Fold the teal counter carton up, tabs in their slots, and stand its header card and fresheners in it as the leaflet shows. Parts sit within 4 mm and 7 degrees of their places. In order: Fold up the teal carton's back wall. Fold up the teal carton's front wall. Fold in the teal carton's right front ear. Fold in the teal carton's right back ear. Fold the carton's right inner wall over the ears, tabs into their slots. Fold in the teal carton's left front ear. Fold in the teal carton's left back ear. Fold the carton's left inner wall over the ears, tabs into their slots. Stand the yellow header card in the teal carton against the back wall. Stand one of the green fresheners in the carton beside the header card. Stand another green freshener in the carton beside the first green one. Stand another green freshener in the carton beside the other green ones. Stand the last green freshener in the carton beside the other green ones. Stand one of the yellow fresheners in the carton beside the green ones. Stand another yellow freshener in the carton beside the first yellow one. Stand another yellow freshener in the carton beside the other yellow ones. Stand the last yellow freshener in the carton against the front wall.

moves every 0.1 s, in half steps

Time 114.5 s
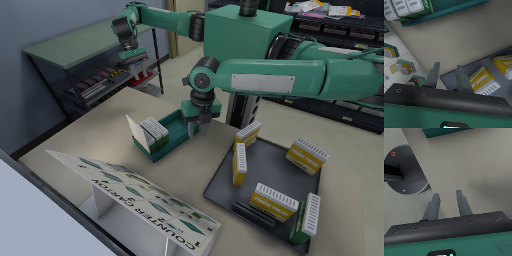C545 R438617453523594474426500433034e418574560 L503615356491600496595510528034e596550337

L597498426498530496500
L596498428500532494500
L594498427500532494500e594528506
L594498427498530496500e588524512
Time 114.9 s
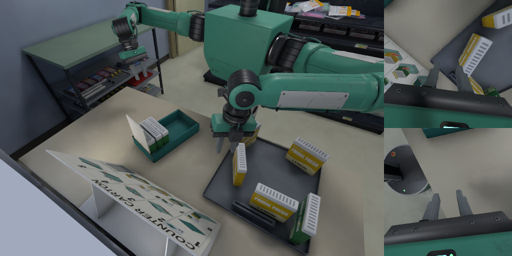C545 R439617453523594474426500432034e418574560 L525615340493600498600507504034e619557337

L593498428498530496500e584522516
L593498428500532494500
L594498427501532496500
L593498428500530497500
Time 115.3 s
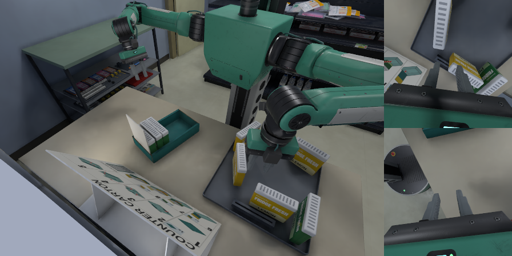C545 R439617453523594474426500432034e418574560 L545614323495600500598505480034e637563341

L596498428498532496500
L594498429498532496500e550518523
L593498428498530496500e543514521
L590504431498530496500
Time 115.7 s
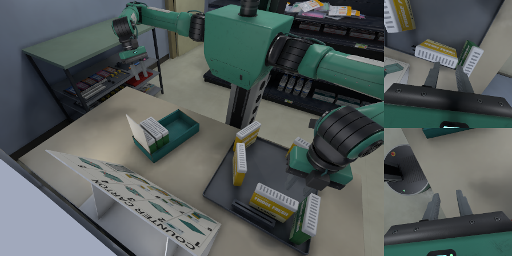C545 R439617453523594474426500432034e418574560 L566614307498600500590502457034e650568346

L583516435498528496500
L554534457498518496500
L525544482500508497500
L507530496499504499500
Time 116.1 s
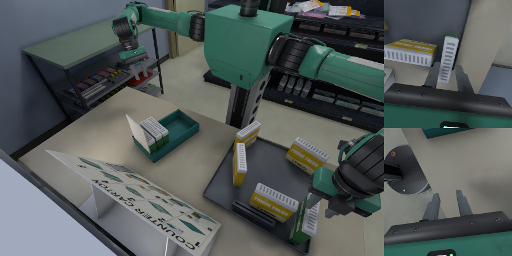C545 R439617453523594474426500432034e418574559 L576622299500600501585501447034e655572349

hold
hold
hold
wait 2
L499498501
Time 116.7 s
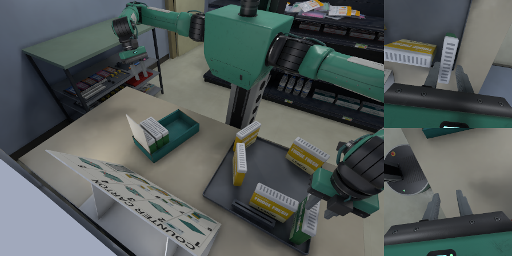C545 R439617453523594474426500432034e418574559 L576623299500600500585500447034e655573349

L497498503
hold
hold
hold
L500500503500500500506
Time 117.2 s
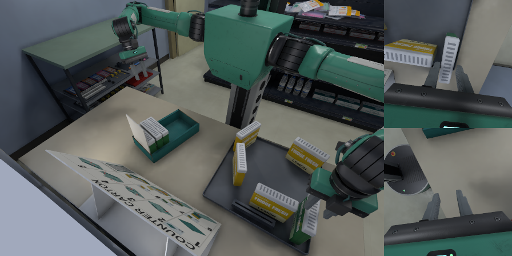C545 R439617453523594474426500432034e418574559 L576623299500600500585500447034e655573349

L500504506
L502510504
L501514501
L501518501
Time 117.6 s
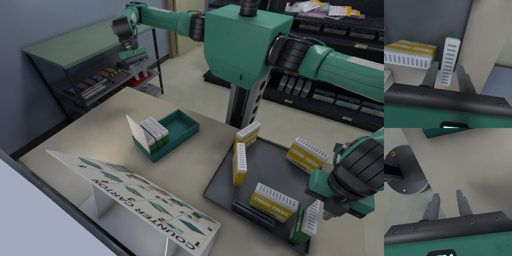C545 R439617453523594474426500432034e418574559 L576625299500600500585500447040e655573349

L500520503
L500518503
L500512503
L501504501
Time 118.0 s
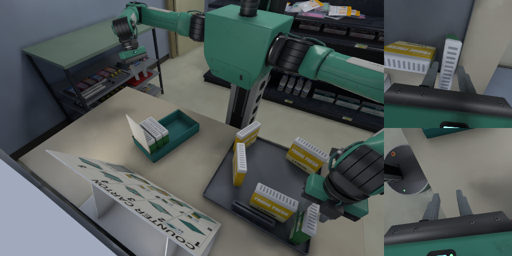C545 R439617453523594474426500432034e418574559 L576629299500600500585500447040e655574349

hold
hold
L500498503
L500498503500502500461
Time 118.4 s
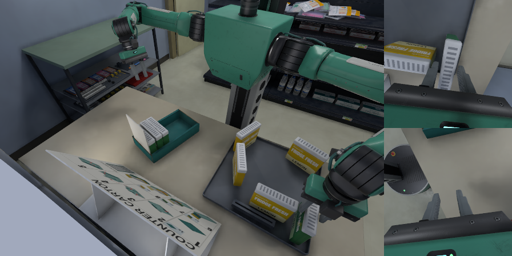C545 R439617453523594474426500432034e418574559 L576629299500600500584500446036e655574349

hold
hold
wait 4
L500492503
L500482503
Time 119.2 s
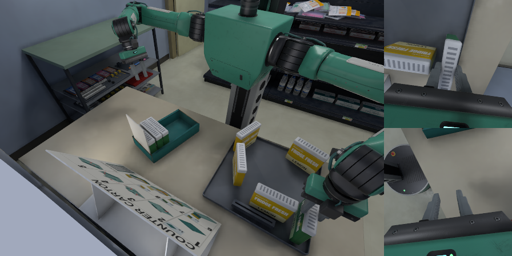C545 R439617453523594474426500432034e418574559 L576629299500600500584500446029e655574349

L501454501
L501424501e496482499
L500400503e491472497
L497388506500498500500
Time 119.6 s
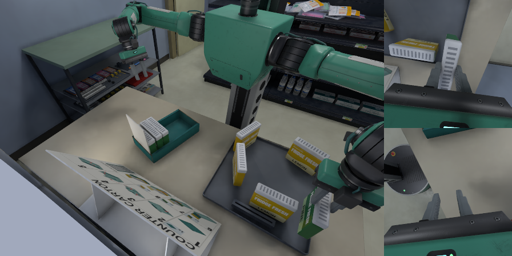C545 R439617453523594474426500432034e418573560 L576611299500600500584500446029e654570349

L481394518500490500500
L459412535500482500500
L435448554500470500500
L417484570500462500500e458470483
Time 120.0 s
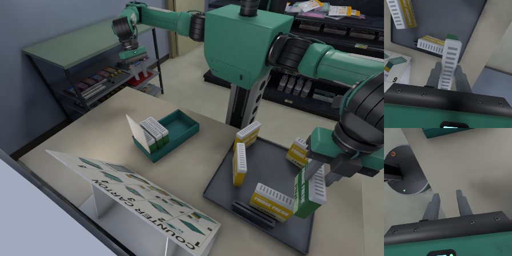C545 R439617453523594474426500432034e418573559 L564596308500600500593500462029e648564346

L410500575500460500500e451468482
L409500573500460500500e443470479
L410502575501460501500e437470479
L410502575501458501500e433470481
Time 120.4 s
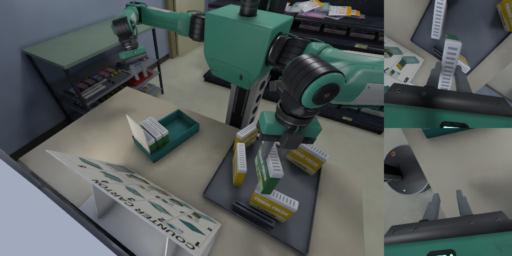C545 R439617453523594474426500432034e418573559 L544597324500600500600500492029e637557342

L412502573501458501500e426470482
L410502575501458501500e418466485
L410502575500460500500e413462490
L410502575500460500500e411466493
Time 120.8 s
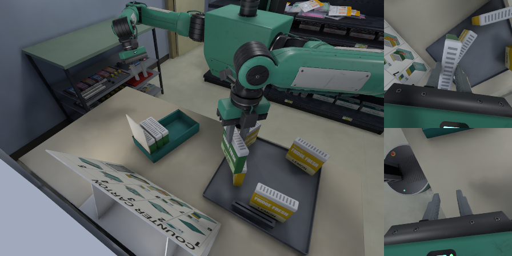C545 R439617453523594474426500432034e418574559 L524598340501600500597500524029e620550339

L410502575501458501500e407468497
L409502573501458501500e401468503
L410500572499460501500e398470509
L412502573499462501500e399474514
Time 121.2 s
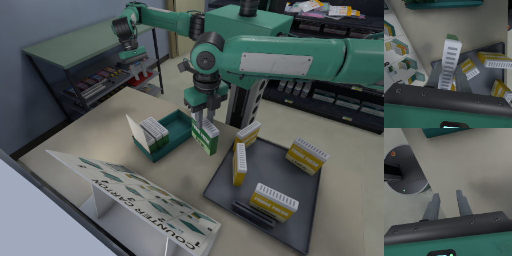C545 R438617453523594474426500432034e418574560 L504599357500600500585500553029e598542339

L413508575501466501500e397478519
L417516576501472501500e399484523
L422524577499484501500e402494523
L426534579499494501500e402504525
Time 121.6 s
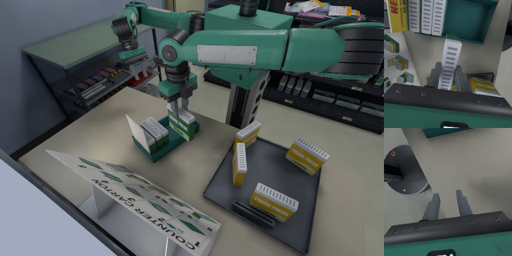C545 R438617453523594474426500432034e418574560 L485603374501600499574500567029e576538344

L429538578e405510528
L433538574501500501500e409512532
L447530560
L462522544
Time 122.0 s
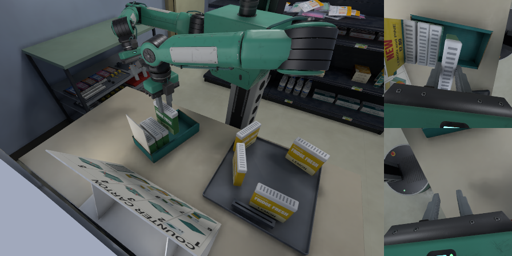C545 R438617453523594474426500432034e418574560 L471611389500600500574500567029e557540351

L481510523
hold
hold
hold
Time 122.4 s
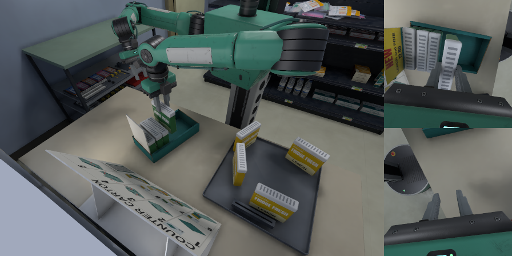C545 R439617453523594474426500432034e418574559 L470612391500600500574500567029e554541352

hold
hold
L506498500
hold
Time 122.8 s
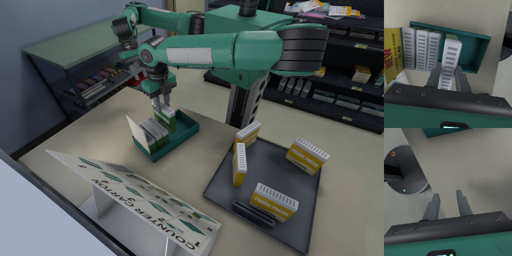C545 R438617453523594474426500432034e418574560 L470613391500600500574500567029e554541352

hold
hold
L503518500495500506500
L503540500488500510500
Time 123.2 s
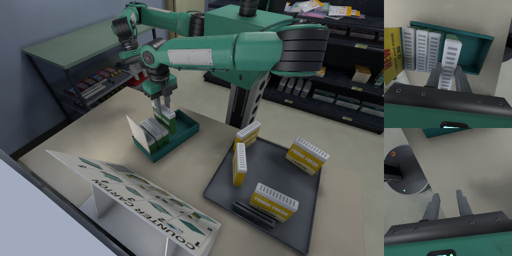C545 R438617453523594474426500432034e418574560 L470616390497600497574504567029e554541352

L506548503489500512500
L506548505490500510500
L506542503493500507500
L504534501
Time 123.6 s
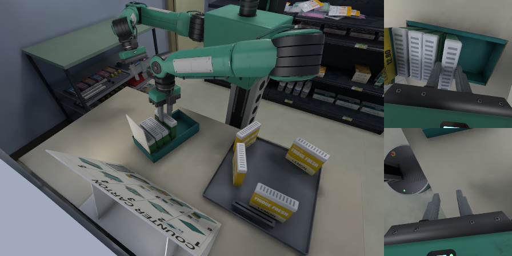C545 R438617453523594474426500432034e418574560 L471626391491599491574513566029e553543352

L503524500499500501500e492508500
L501514499e492504503
L503506500e496504502
hold
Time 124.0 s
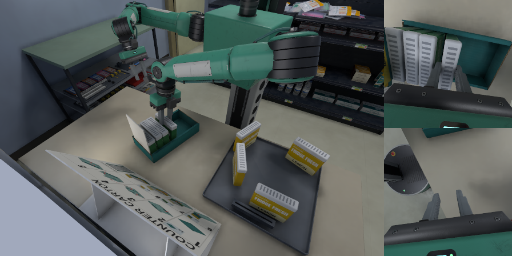C545 R438617453523594474426500432034e418574560 L470630391490599490573514566029e552545352

hold
hold
L503498500500500500510
L503498500500500500505
hold
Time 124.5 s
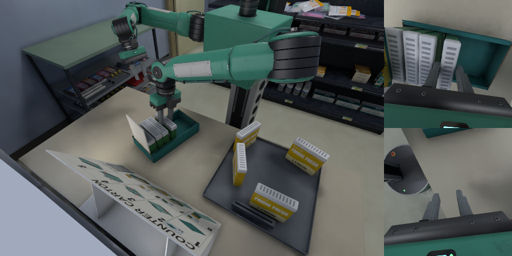C545 R438617453523594474426500432034e418574560 L470630391490599490573514566034e552545352

hold
L503484503
L504458504
L517440497500504500500
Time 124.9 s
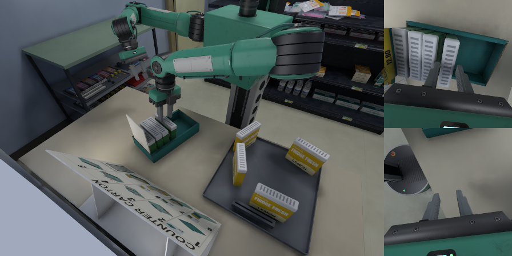C545 R438617453523594474426500432034e418574560 L471624391490599490574514566034e553543352

L536432482501510499500
L560444463503520497500
L581474447501528496500e585502462
L592494438501534496500e595512460
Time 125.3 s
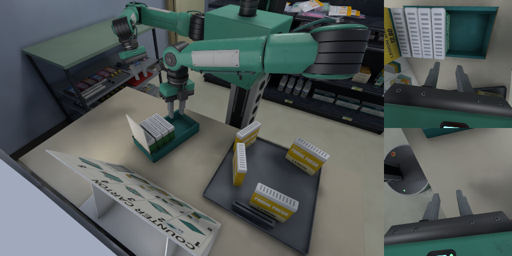C545 R439617453523594474426500432034e418574559 L485615382491599493584511552034e569540346

L594498438503536494500e601518463
L594498438501534493500e601522469
L594498438501534493500e603526476
L594498438503534494500e606528481
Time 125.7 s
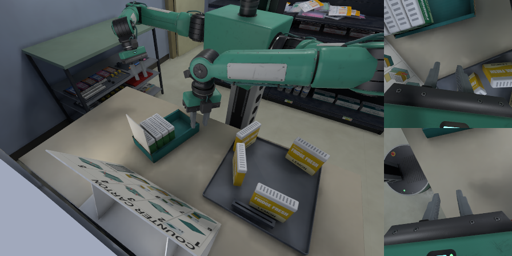C545 R438617453523594474426500432034e418574560 L505615368494600497596507528034e593544339

L594498438503534494500e604528488
L594498438500536494500
L594498438500534494500
L592502438501534493500
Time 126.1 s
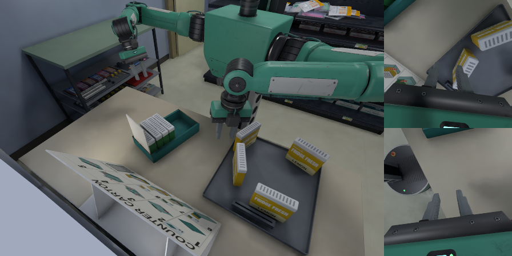C545 R439617453523594474426500432034e418574560 L526614354497600499600503501034e617551338

L587512439501532493500e582534509
L569526453500524494500e563528510
L539540476500514497500e530524503
L513538493
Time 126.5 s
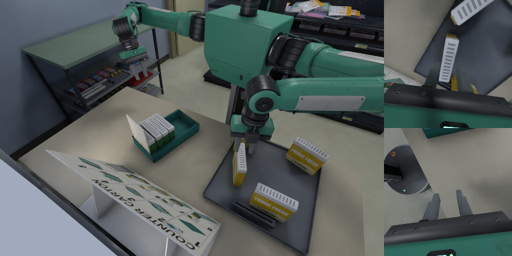C545 R439617453523594474426500433034e418574560 L538621346499600500599501486034e631559339

L501518499
hold
hold
L501500501500500500511
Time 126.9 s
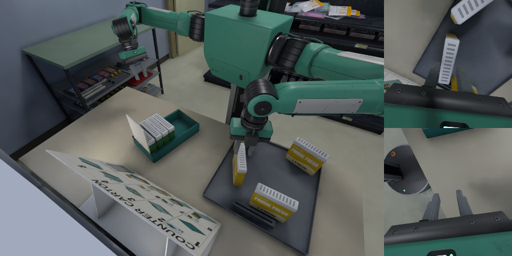C545 R439617453523594474426500432034e418574560 L538623346500600500599500486034e631559339

L501504501500502500500
L503510500
L503516500
L501518501
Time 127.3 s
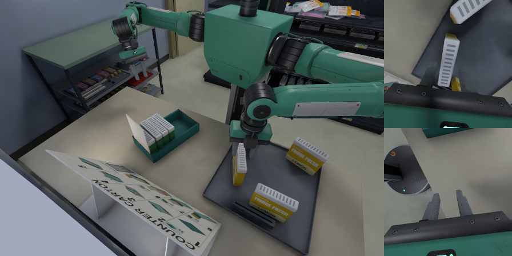C545 R439617453523594474426500432034e418574560 L538626345500600500599500485045e631560339

L501520501
L501518501
L501512501
L501506501
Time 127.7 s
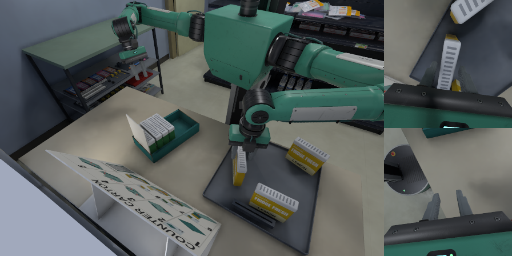C545 R439617453523594474426500432034e418574560 L538629345500600500599500485045e631562338

hold
hold
hold
L500498500500500500460
L500498500500500500460
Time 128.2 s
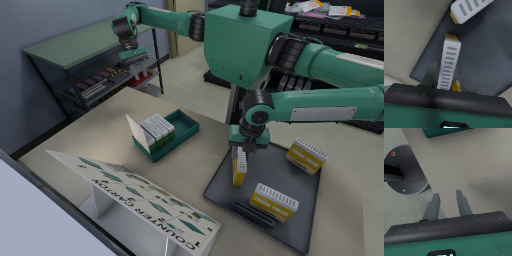C545 R439617453523594474426500432034e418574560 L538629345500600500599500485032e630562338

L501498501500500500468
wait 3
L501496501
L501490501
L501468501
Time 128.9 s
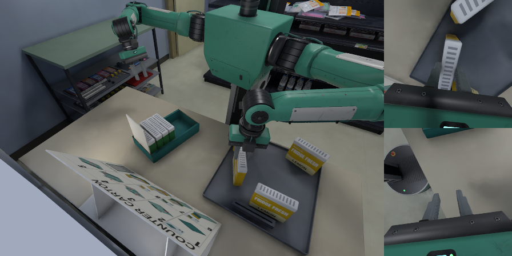C545 R439617453523594474426500432034e418574560 L538629345500600500599500485029e630562338

L501436501
L503404503e500466508
L502386504e499458510
L485390513500490500500e480454506
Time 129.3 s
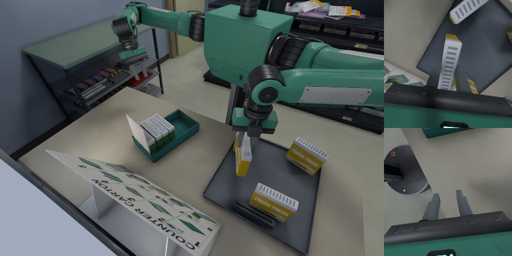C545 R439617453523594474426500432034e418574560 L538610345500600500599500485029e632556340

L458408529500474500500e449446501
L431440544500456500500e422444498
L411478556500442500500e401448497
L401502564500436500500e390454500
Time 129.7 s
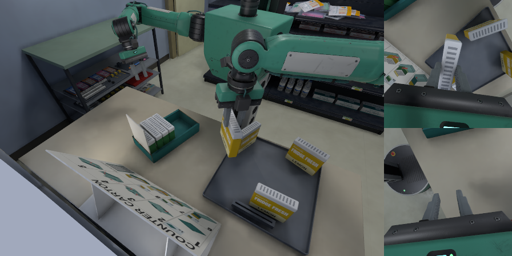C545 R439617453523594474426500433034e418574559 L524597354500600500599500517029e616544340

L400508565500436500500e386458508
L402510569500438503500e384462515
L403512571500444503500e385468520
L409522573500460500500e385478523
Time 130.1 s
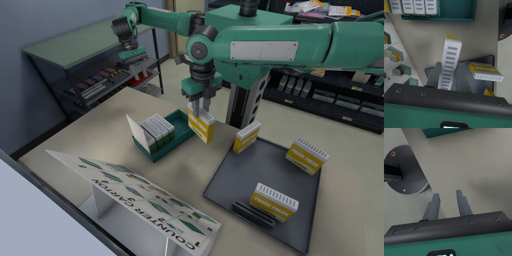C545 R439617453523594474426500432034e418573560 L501599369500600500580500560029e591534344

L417532579500480500500e390492526
L423538581500492503500e395502527
L426542581e396508531
L437538573e408510531
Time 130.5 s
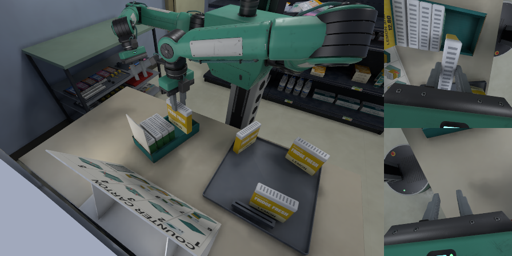C545 R438617453523594474426500432034e418574560 L483608387500600500574500567029e567533350

L452530557e429512526
L470518535
L490506513
L501498501
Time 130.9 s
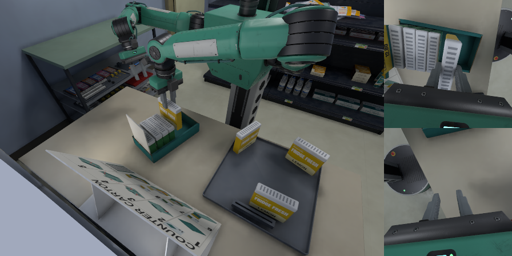C545 R438617453523594474426500432034e418574559 L475613396500600500574500567029e556535354

hold
hold
L503520500496498504500
L503540500490498510500
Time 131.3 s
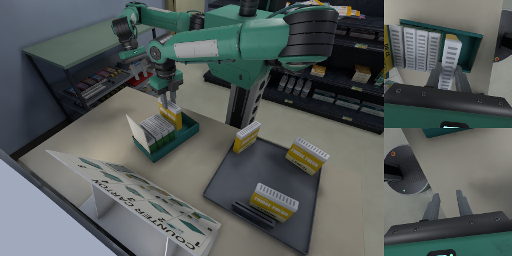C545 R438617453523594474426500432034e418574560 L475614396498600499574502568029e556535354

L507550501489500512500
L507548504490500510500
L506542503495500506500
L504532501496500504500
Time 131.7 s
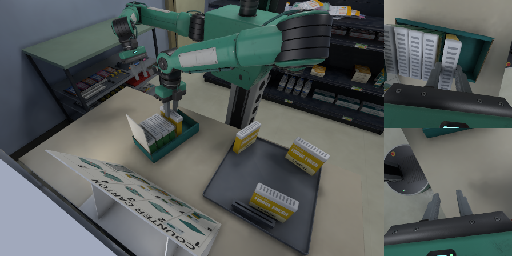C545 R438617453523594474426500432034e418574560 L476625396491599492573512567029e555537354

L503524500
L501516499
hold
hold
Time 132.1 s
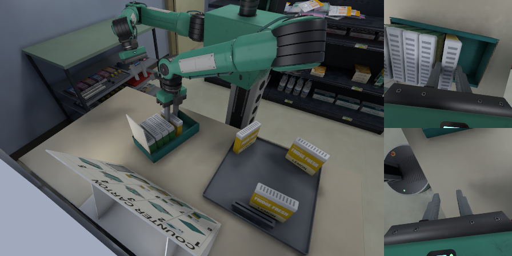C545 R438617453523594474426500432034e418574560 L476630396490599491573513567029e553539354

L503498500
hold
L503498500500500500510
L503498500500500500505
L504494501
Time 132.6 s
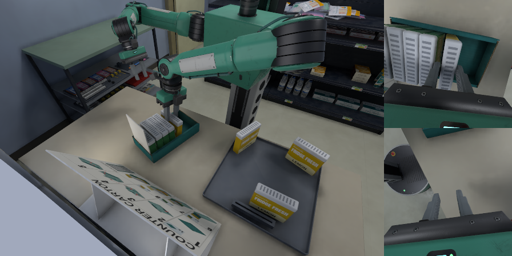C545 R438617453523594474426500432034e418574560 L476630396491599491573513567034e553539354

L506470503e504484507
L511442503500498500500e519468507
L537432496501482501500e542462499
L567440484503464500500e568462490
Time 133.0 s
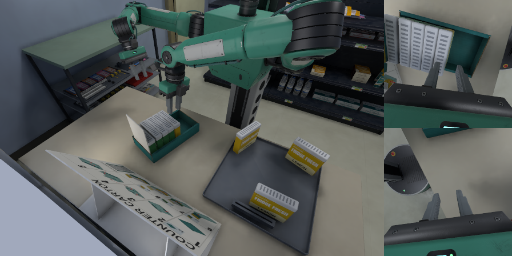C545 R438617454523594474426500432034e418573560 L481618395491599491566513574034e559532354

L597462473506448500500e586470482
L615486468507436498500e598478477
L621496468507432498500e603484479
L621498471507432498500e608490481
